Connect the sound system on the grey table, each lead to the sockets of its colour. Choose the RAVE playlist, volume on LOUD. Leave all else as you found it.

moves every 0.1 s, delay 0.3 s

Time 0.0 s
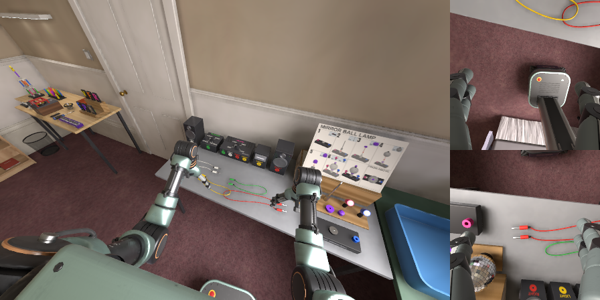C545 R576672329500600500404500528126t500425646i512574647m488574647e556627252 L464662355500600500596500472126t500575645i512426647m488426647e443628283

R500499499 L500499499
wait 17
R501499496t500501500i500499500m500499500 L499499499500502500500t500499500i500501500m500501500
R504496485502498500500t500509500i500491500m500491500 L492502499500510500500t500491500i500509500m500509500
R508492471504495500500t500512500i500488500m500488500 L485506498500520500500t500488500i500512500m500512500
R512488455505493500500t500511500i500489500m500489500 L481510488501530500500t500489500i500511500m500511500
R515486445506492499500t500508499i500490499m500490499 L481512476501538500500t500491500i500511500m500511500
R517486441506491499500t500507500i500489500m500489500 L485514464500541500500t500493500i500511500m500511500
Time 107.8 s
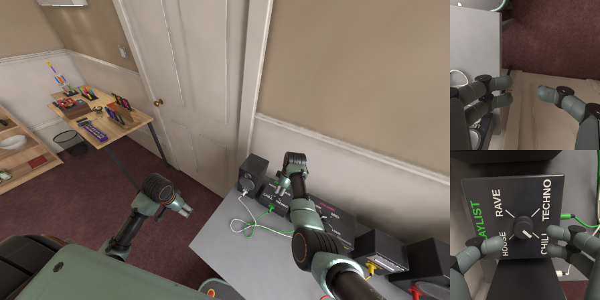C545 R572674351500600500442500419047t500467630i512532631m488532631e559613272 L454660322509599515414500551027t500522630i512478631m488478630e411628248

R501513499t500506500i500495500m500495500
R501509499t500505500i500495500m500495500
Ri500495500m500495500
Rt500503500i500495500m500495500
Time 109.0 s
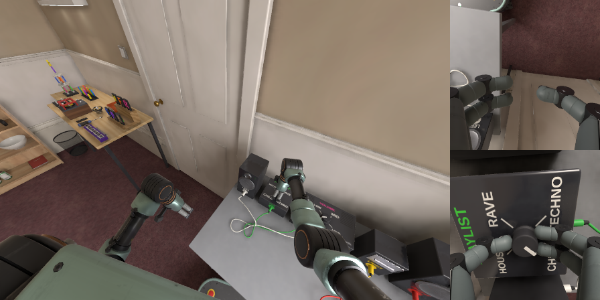C545 R573684351500600500439500421025t500477631i512518631m488520631e561612273 L454660322509599515414500551027t500522630i512478631m488478630e412628248

R501499500500552500500t500513493i500489494m500488495
R501499500500552500500t500515491i500487493m500486494
R501499500500553500500t500516490i500486492m500485493
R501499500500552500500
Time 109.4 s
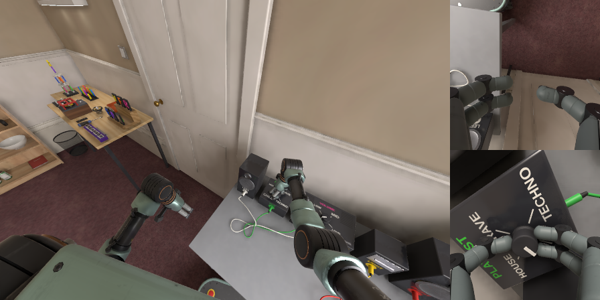C545 R573684351500600500411500455024t500478630i512518631m488520630e561612273 L454660322509599515414500551027t500522630i512478631m488478630e412628248

R502499500500553500500
R502499499500552499500
R502499499500552499500
R502499499500553499500
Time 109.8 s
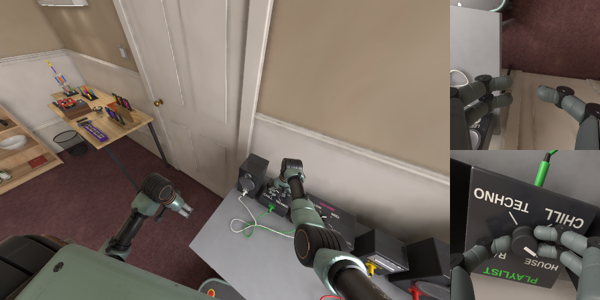C545 R572684351499600500407500537024t500478630i512518631m488520630e561612274 L454660322509599515414500551027t500522630i512478631m488478630e412628248

R503499499500552500500
R503499499500552500500
R503499498500553500500
R503499498500552500500
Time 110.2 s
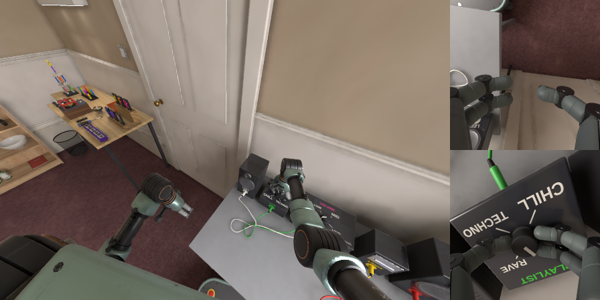C545 R572684351500600500449500586024t500478630i512518631m488520630e561612273 L454660322509599515414500551027t500522630i512478631m488478630e412628248

R503499498500547500500
R503499497500538500500
R503499497499527500500
R503499497499516500500
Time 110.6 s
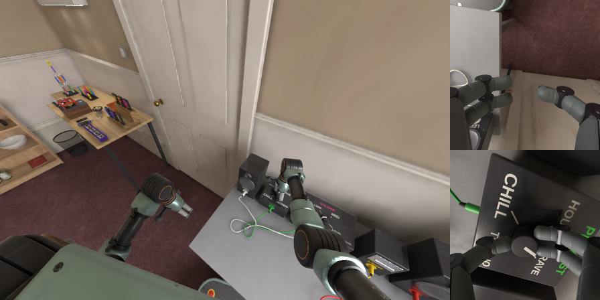C545 R572684351499600500529500596024t500478630i512518631m488520630e561612273 L454660322509599515414500551027t500522630i512478631m488478630e412628248

R503499497500507500500
hold
hold
R502498497t500512493i500489494m500489495
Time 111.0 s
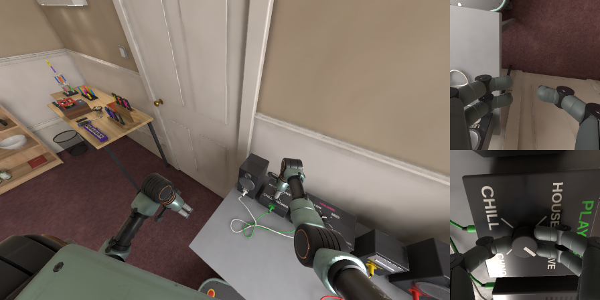C545 R572684351500600500560500580024t500478630i512518631m488520630e561612273 L454660322509599515414500551027t500522630i512478631m488478630e412628248

R502497497t500504498i500496498m500496499
R502496497t500499500i500501500m500501500
R502495497t500498500i500502500m500502500
R502493497t500496500i500504500m500504500
R502491498500500500500t500495500i500505500m500505500
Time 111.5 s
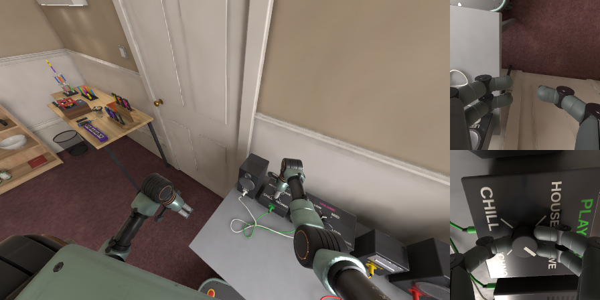C545 R572684351500600500560500580024t500478630i512518631m488520631e561612273 L454660322509599515414500551027t500522630i512478631m488478630e412628248

R501486499t500490501i500513500m500511500
R501481498500498500500t500499500i500504500m500503500
R507484494500489500500t500494501i500510502m500509502
R516491488500478500500t500494503i500507504m500507504
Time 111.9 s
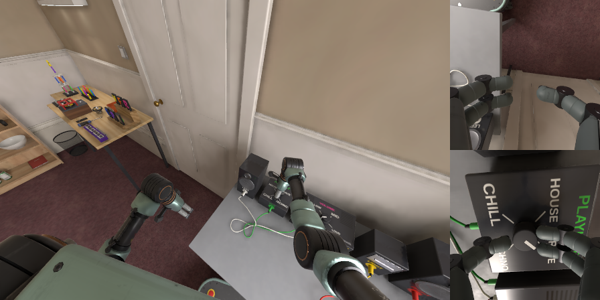C545 R573682351500600500560500580031t500474630i512522631m488523631e560613273 L454660322509599515414500552027t500522630i512478631m488478630e411628248

R526495481499466500500t500494503
R532494477499459500500
R537493474500455500500t500499501
R537492474500455500500
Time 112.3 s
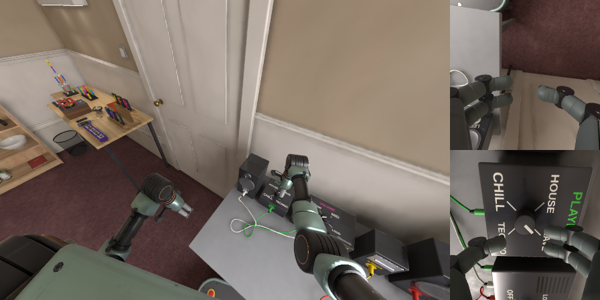C545 R576676349500600500547500588047t500468631i512532633m488531633e561615270 L454660322509599515414500551027t500522630i512478631m488478630e412628248

R538492473500454500500
R538493474500455500500
R539495472499455500500
R540495471499454500500
